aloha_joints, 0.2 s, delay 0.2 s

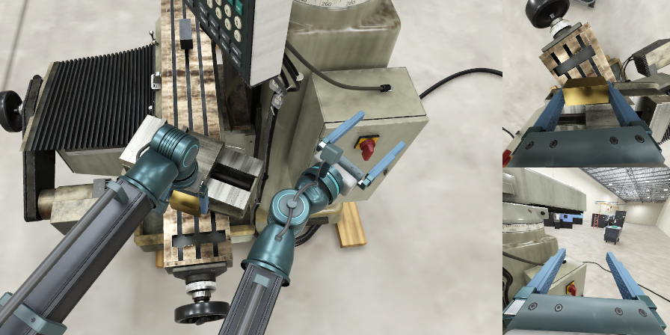R joints -15 179 213 -90 -24 -90, 1052 6 347, 99 -15 0, -15 -99 0, 80. L joints 7 157 190 0 -90 12, 793 267 109, -1 0 -100, -34 94 1, 70. Torso joints 960. Camera 584 -29 898, 41 27 -87, 61 -79 5
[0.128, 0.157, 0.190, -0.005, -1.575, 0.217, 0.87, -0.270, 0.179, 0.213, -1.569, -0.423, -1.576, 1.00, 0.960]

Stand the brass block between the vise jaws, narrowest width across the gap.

[0.128, 0.157, 0.190, -0.004, -1.575, 0.217, 0.75, -0.270, 0.178, 0.213, -1.537, -0.423, -1.604, 1.00, 0.974]
